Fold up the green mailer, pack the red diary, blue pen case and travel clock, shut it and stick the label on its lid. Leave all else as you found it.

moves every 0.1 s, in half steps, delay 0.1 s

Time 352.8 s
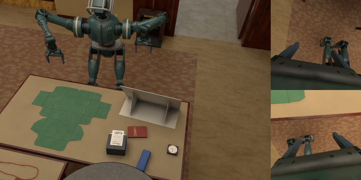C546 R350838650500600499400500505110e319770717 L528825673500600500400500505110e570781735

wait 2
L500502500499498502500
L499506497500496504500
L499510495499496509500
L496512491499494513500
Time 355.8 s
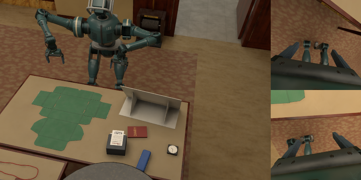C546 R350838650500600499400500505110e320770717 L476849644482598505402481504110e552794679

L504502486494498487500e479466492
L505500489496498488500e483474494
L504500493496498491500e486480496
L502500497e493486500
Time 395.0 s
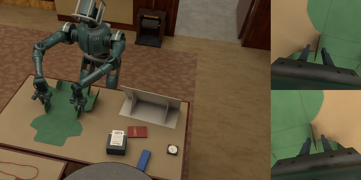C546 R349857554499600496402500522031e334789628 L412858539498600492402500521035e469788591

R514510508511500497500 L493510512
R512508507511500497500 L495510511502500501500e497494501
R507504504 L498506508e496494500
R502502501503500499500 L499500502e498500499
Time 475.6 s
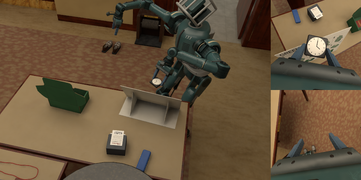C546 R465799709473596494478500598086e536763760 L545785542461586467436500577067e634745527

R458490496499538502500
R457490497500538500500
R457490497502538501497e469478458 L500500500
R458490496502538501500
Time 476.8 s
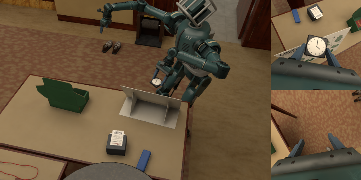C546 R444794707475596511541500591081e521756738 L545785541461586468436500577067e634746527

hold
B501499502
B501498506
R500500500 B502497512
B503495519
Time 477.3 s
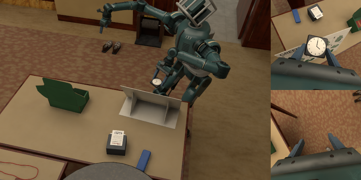C546 R444794706475596511540500592081e520756738 L546786541462586467435500576067e634746527

B504493526
B505492532
B506490537
B507488543
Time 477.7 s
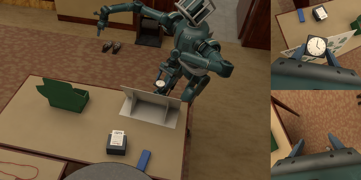C546 R438794694474596509533500594081e512756732 L552785537464586465430500571067e642746530

B508487549
B509486554
B510485559
B511484563
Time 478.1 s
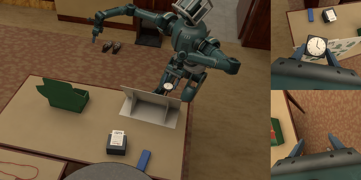C546 R429794670473596505519500598081e497756718 L565785531470586460420500560067e654746537

B512483567
B512481571
B512480575
B513480578
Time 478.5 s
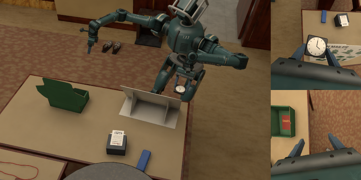C546 R423794634473596500499500600081e479756695 L584786526478586455410500543067e670746550

B514480580
B514479581
B514479583
B515479584
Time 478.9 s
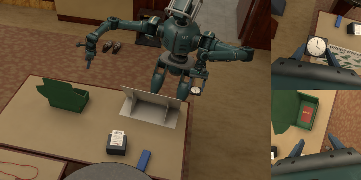C546 R425794591474596493474500597081e465756663 L607786525490586451402500519067e685746569

B515479584
B515478583
B514478583
B514479582
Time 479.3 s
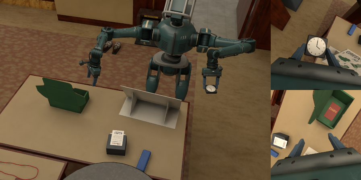C546 R438794547476596487451500587081e459756628 L632786530503586450400500494067e696746593

B514480580
B514480578
B513481576
B512481572
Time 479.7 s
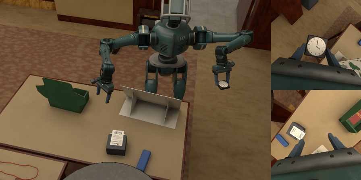C546 R461794510480596481431500572081e461756593 L653786541515586452405500469067e699746617

B511482568
B511483564
B510485560
B509486556
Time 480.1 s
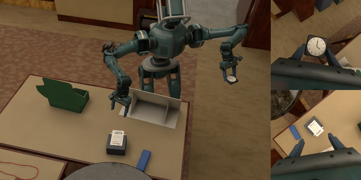C546 R488794483484596478417500556081e470756564 L668785554525586456413500450067e698746638

B508487551
B508488545
B507490539
B505491533
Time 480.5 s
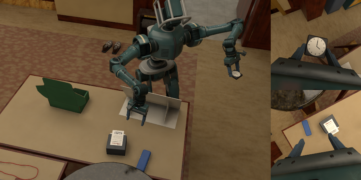C546 R511794467488596475409500542081e481756545 L678785566532586461422500437067e694746654

B504493527
B503494521
B502496514
B501498507
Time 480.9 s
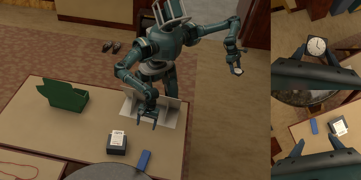C546 R525794460490596474406500534081e488756535 L683785573535586464428500430067e691746662

hold
hold
hold
hold
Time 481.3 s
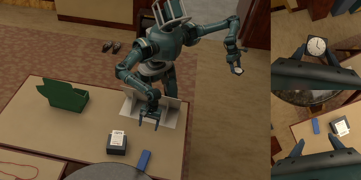C546 R527794459491596474406500533081e489756533 L683786574535586464429500430067e690746663

R501546498
R502592497
R500612496500502500500
R500608496
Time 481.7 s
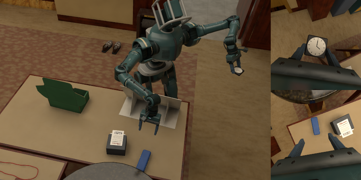C546 R527807459490596474406500533081e488760533 L683786574535586464429500430067e690746663

R502608497e502530497
R502608497
R502606497498502499500
R502606497
